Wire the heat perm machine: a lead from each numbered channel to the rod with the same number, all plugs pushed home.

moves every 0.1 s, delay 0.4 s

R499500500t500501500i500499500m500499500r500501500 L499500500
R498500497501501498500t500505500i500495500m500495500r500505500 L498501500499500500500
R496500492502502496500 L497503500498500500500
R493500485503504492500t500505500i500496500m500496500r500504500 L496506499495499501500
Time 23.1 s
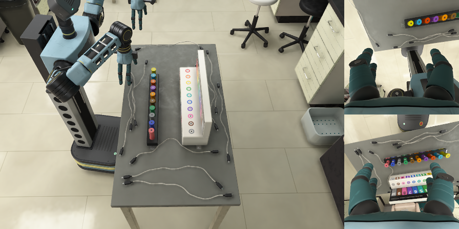C554 R447728472500600500515500599112t519434631i519566631m481566631r481434631e396693419 L454726566500600500486500401112t519566631i519434631m481434631r481566631e404684623

R490501478505505489500t500504500i500496500m500496500r500504500 L495508498493499502500
R488502472507506485500t500501500i500499500m500499500r500501500 L494511497492498503500
R486504467509506482500t500509502i500485503m500485503r500515503 L494513496491497504500
R486505463510507481500t500501500i500499500m500499500r500501500 L494515494491497504500
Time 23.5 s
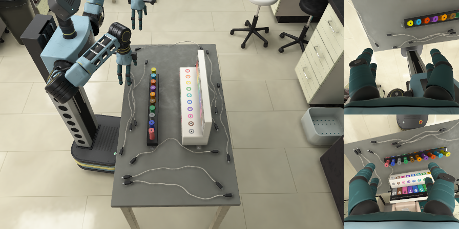C554 R446729471503600501516498599107t519439631i519561631m481561631r481439631e395694417 L453727566500600499486499401112t519566631i519434631m481434631r481566631e403684623

R487507461511506480500t500511501i500484502m500484502r500516502 L494515493491497505500
R489509462512506480500t500498499i500503499m500503499r500497499 L495516492491497505500
R491512463513505480500t500508501i500488501m500488501r500512501 L495516491492496505500
R495515464514504481500t500494499i500508498m500508498r500492498 L496516490492496506500
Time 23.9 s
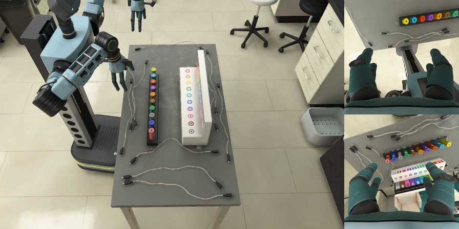C554 R443730462520598509521487597094t519445632i519555633m481555633r481446633e384701408 L452731565496599489488489401112t519566631i519434631m481434631r481566631e404688627

R499519465514503481500 L496516489492496506500
R504524465515502482500e460574505 L496516488492496507500
R508529465516500482500e460570514 L495516487492496507500
R513534465516499482500 L495516486492496507500
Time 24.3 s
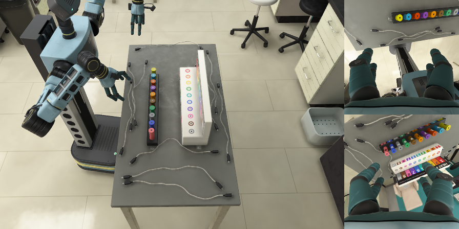C554 R440732449543588520522468592083t519449633i519548633m481548633r481452633e368721398 L450736562491597480493479403112t519566631i519434631m481434631r481566631e405691630

R518539465516499482500 L495516485492495507500
R521541468515499484500 L495516486492496507500
R523540473513499486500 L495514486492496507500
R521535479510498489500 L496512489493497506500
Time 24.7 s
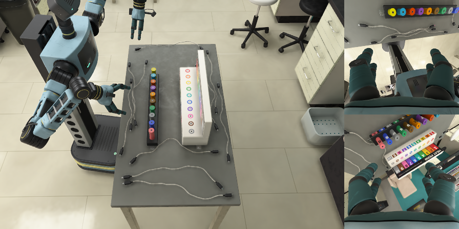C554 R443740438560572535514448584098t519443631i519556632m481557632r481444632e355746398 L449741557484594470499470405112t519566631i519434631m481434631r481566631e407693631

R518529486507499492500 L497509491495497505500
R513519491505499495500 L497506495497498503500
R507510496
hold
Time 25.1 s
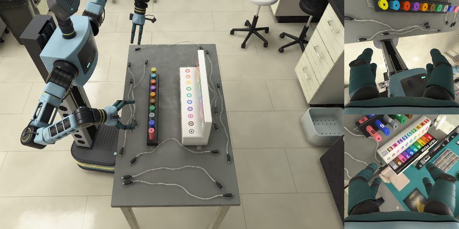C554 R450753428571553547501433574098t519443631i519557631m481557631r481443631e346762405 L448746552479590461507462408112t519566631i519434631m481434631r481566631e409695632

hold
hold
hold
hold
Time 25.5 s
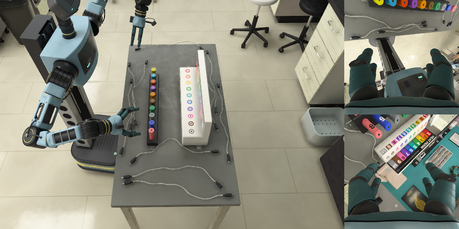C554 R454759425573546551496429570098t519443631i519557631m481557631r481443631e345766407 L447748550476588458510459409112t519566631i519434631m481434631r481566631e411696632

R498499501
R498498501
L498499501
hold
R499499501
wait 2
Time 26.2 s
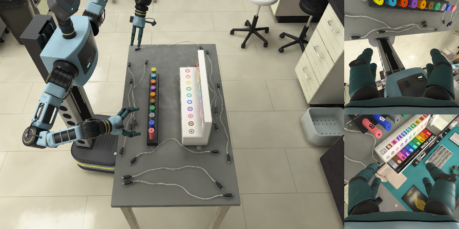C554 R454759425573546551496429570098t519443631i519557631m481557631r481443631e345766407 L447748550476588458510459409112t519566631i519434631m481434631r481566631e411697632

R499499501 L499499501
R499494501e499493499 L499494501e501496500
R499485501e499484499 L499485501e501488500
R499476501e499476499 L499476501e500479500
R499471501e500473499 L499472501e500474500
R499472501e500473500 L499472501e500473500
R499478501e499477501 L499478500e501476500
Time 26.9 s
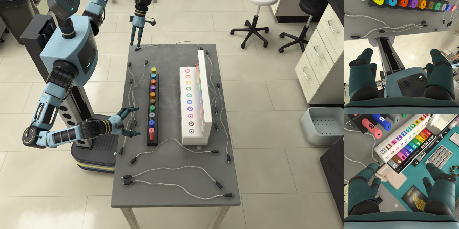C554 R454759425573546551496429570098t519443631i519557631m481557631r481443631e345765407 L447748550476588458510459409112t519566631i519434631m481434631r481566631e411696632

R499487501e499486501 Le501485500
Re499495501
L499499501
hold
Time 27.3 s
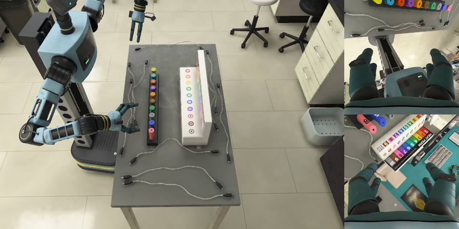C554 R454750425573546551496429570098t519443631i519557631m481557631r481443631e345757407 L447739550476588458510459409112t519566631i519434631m481434631r481566631e411689632

hold
B501500501
B508497503
B519494507
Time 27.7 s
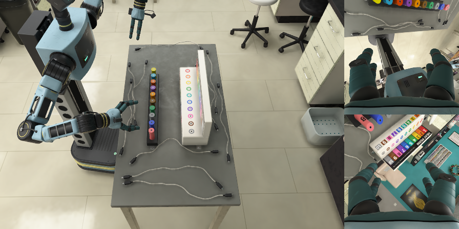C554 R454747425573546551496429570098t519443631i519557631m481557631r481443631e345754407 L447737550476588458510459409112t519566631i519434631m481434631r481566631e411685632

B530490512
R505503497500500500500 L505501498500500501500 B540487517
L505501498 B548485520
R502501499 B554484522
B556483523
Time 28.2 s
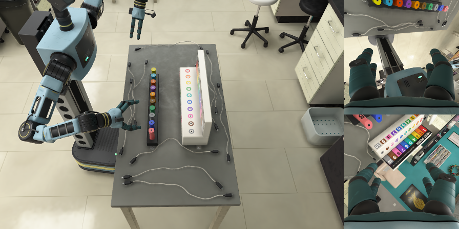C554 R457746425573546551495429570098t519443631i519557631m481557631r481443631e350754405 L448736550477588457511459410112t519566631i519434631m481434631r481566631e413685631

B555483523
B552484521
B546486519
B538488516
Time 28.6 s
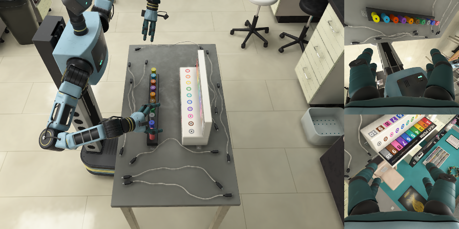C554 R483747421570546555491429570098t519443631i519557631m481557631r481443631e375754396 L467736545479587456516459410112t519566631i519434631m481434631r481566631e426685625

B528491512
B517494507
hold
hold
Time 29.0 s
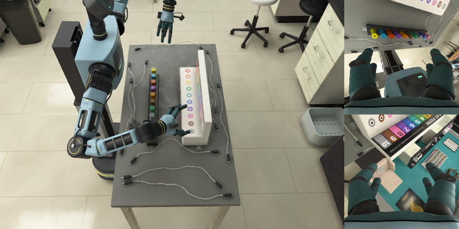C554 R511748419566546560487429569098t519443631i519557631m481557631r481443631e405754388 L488737542481587455522459411112t519566631i519434631m481434631r481566631e441685620

hold
hold
hold
hold
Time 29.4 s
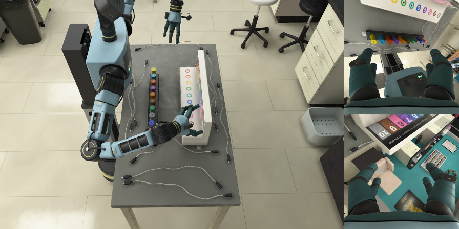C554 R522748419564546561485429569098t519443631i519557631m481557631r481443631e416755385 L495737542483587455524459412112t519566631i519434631m481434631r481566631e446686618

hold
hold
hold
hold
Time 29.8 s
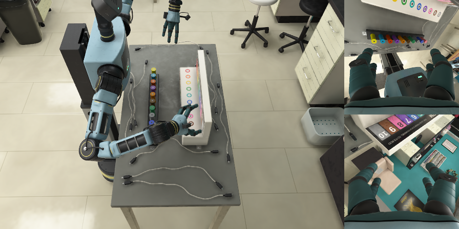C554 R521747419565546561485429569098t519443631i519557631m481557631r481443631e416754385 L494736542483587455524459412112t519566631i519434631m481434631r481566631e446685618

hold
R505506500501499499500 L499502498499499501500
R511512500502499498500 L498503496498499502500
R520521500504498497500 L498506493496498503500
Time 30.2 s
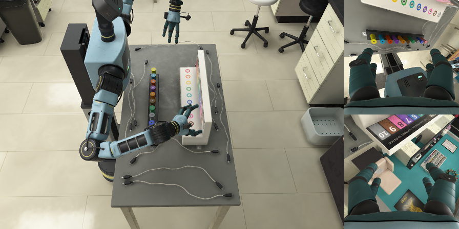C554 R521747419565546561485429569098t519443631i519557631m481557631r481443631e416754385 L494736542483587455524459412112t519566631i519434631m481434631r481566631e446685618

R527528499504497497500 L498507491494497503500
R534536499503496498500 L498510489493497504500
R539542498500496499500 L498511487492496505500
R540548494496497502500 L497513486491496507500
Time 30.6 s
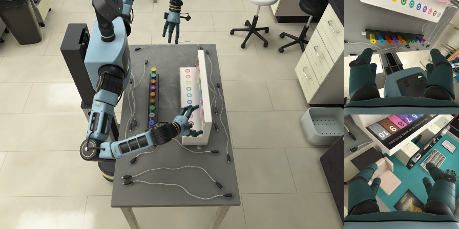C554 R522749419564545562484428568098t519443631i519557631m481557631r481443631e416754385 L494737541482587454525459413112t519566631i519434631m481434631r481566631e446685618

R539550489491497505500 L496513485490495507500
R533549485486497508500e542483495 L496512485490495507500
R527546483482497511500e541489500 L496511485491495506500
R521541485480497512500e538497505 L496510487492496506500
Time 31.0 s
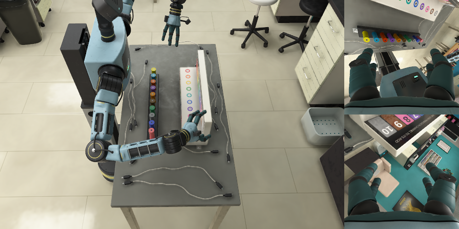C554 R533760419562540567479426564098t519443631i519557631m481557631r481443631e424753383 L494740537480583447530454417112t519566631i519434631m481434631r481566631e448687618

R517535489479498514500 L496508489492497505500
R514530494480498514500 L496507491493497505500
R512527498480498515500 L497506492493497504500
R512524500480498515500 L497506492494497504500
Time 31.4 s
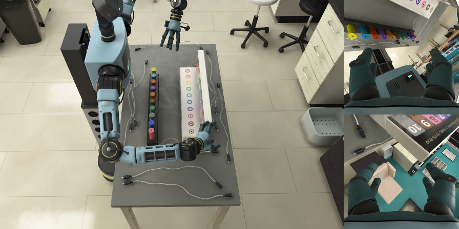C554 R545776415556553564481433572098t519443631i519557631m481557631r481443631e437748382 L493744532477575438538448424112t519566631i519434631m481434631r481566631e451690619

R512522501480499515500 L497506492495498504500
R512520502480500514500 L497505493495498504500
R511519502480501514500 L496505493495498503500
R511517503480501514500 L496504494495498503500
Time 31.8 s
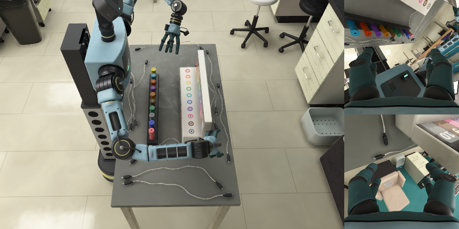C554 R550788412544573552488447584098t519443631i519557631m481557631r481443631e449749385 L492746528475568431544444430112t519566631i519434631m481434631r481566631e453693619

R510517504480501514500 L497504494495498503500
R508517504480501514500 L497504495495498503500
R506518503481501513500 L498504495496498503500
R502520503483501512500 L497503496496498503500
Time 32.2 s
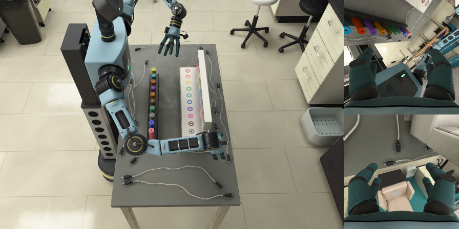C554 R554796412529589534495466594098t519443631i519557631m481557631r481443631e461750390 L491748525474562427548443434112t519566631i519434631m481434631r481566631e454694620

R499523503486501510500 L497502496
R496524502490500507500 L497501497498499501500
R494522501 L498501498
R494515500
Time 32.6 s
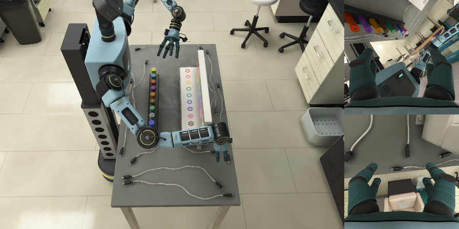C554 R557803412514598513499487599098t519443631i519557631m481557631r481443631e472750399 L491750523473557423552441438112t519566631i519434631m481434631r481566631e456697620

R496508500
hold
hold
hold
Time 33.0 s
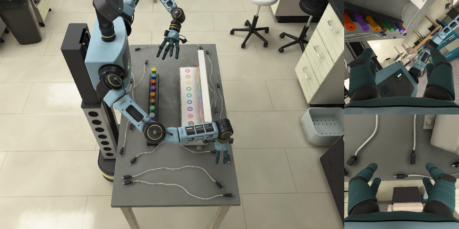C554 R556810413505600501500499600098t519443631i519557631m481557631r481443631e477751404 L490750522473555421554440440112t519566631i519434631m481434631r481566631e456697620

hold
R494506501500499500500
R490512501500497500500
R485520500
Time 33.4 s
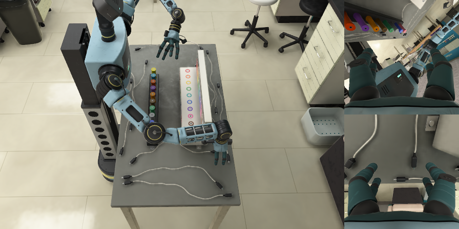C554 R556813413504600500500500600098t519443631i519557631m481557631r481443631e477752404 L490750522473555421554440440112t519566631i519434631m481434631r481566631e456698620

R483524500500497500500
R484525500
R489521500
R494513500
hold
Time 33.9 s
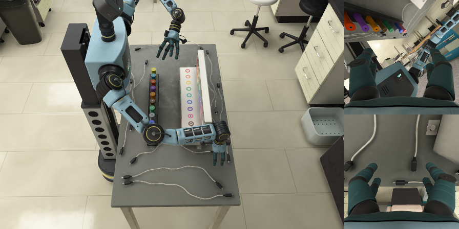C554 R553816413504600500498500600098t519443631i519557631m481557631r481443631e475753403 L490750522473555421554440440112t519566631i519434631m481434631r481566631e456698620

hold
hold
R498499500
hold
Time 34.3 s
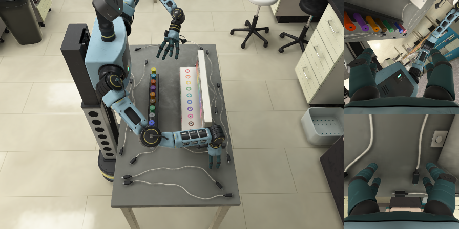C554 R549823413504600500497500600098t519443631i519557631m481557631r481443631e472756402 L490750522473555421554440440112t519566631i519434631m481434631r481566631e456698620

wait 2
R499500500t500511500i500489500m500489500r500511500
hold
Rt500511500i500489500m500489500r500511500
Rt500510500i500490500m500490500r500510500
Rt500511500i500489500m500489500r500511500
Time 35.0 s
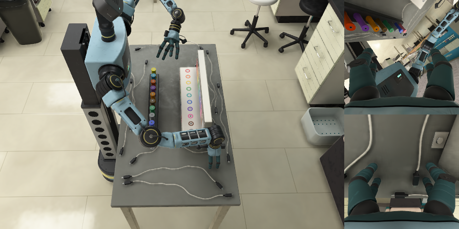C554 R549824413504600500497500600098t519443631i519557631m481557631r481443631e472756402 L490750522473555421554440440112t519566631i519434631m481434631r481566631e456698620

Rt500511500i500489500m500489500r500511500
Rt500511500i500489500m500489500r500511500
Rt500512500i500489500m500489500r500511500
Rt500512500i500488500m500488500r500512500
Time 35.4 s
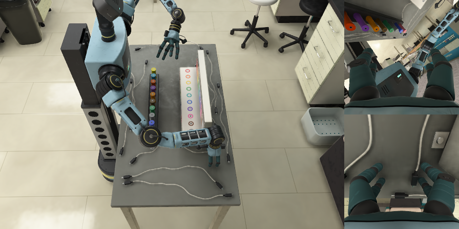C554 R549824413504600500497500600074t519456632i519545631m481545631r481455631e472756402 L490750522473555421554440440112t519566631i519434631m481434631r481566631e456698620

Rt500506499i500489499m500489499r500511499
Rt500505499i500494499m500494499r500506499
Rt500504499i500496499m500496499r500504499
Rt500509498i500489497m500489497r500511497
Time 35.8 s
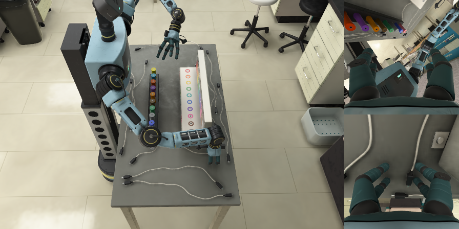C554 R549824413504600500497500600048t519469632i519533632m481533632r481467632e472756402 L490750522473555421554440440112t519566631i519434631m481434631r481566631e456698620

Rt500503500i500494499m500494499r500506499
Rt500507498i500486496m500486496r500513496
Rt500495501i500504501m500504501r500496501
Rr500494502
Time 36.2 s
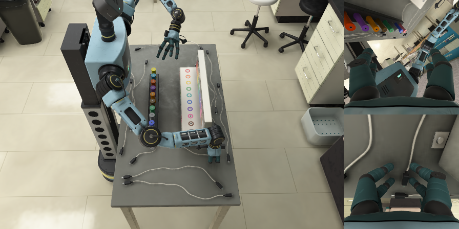C554 R549824413504600500497500600030t519478631i519524631m481524631r481476631e472756402 L490750522473555421554440440112t519566631i519434631m481434631r481566631e456698620

Rm500509503r500492503
Rt500498501m500504502
Ri500502501r500498501
hold
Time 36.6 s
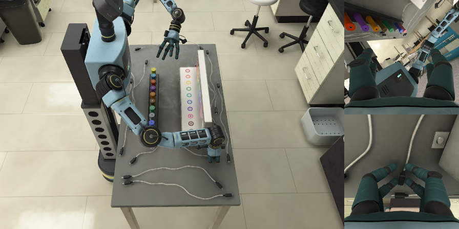C554 R549824413504600500497500600014t519484630i519514629m481515629r481485629e472756402 L490750522473555421554440440112t519566631i519434631m481434631r481566631e456698620

hold
Rm500500499r500500499
hold
hold
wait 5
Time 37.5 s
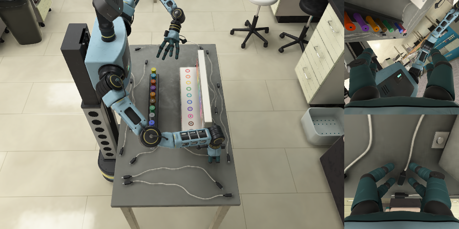C554 R549824413504600500497500600028t519478631i519522631m481522631r481478631e472756402 L490750522473555421554440440112t519566631i519434631m481434631r481566631e456698620

R496501500
R493503500
hold
hold
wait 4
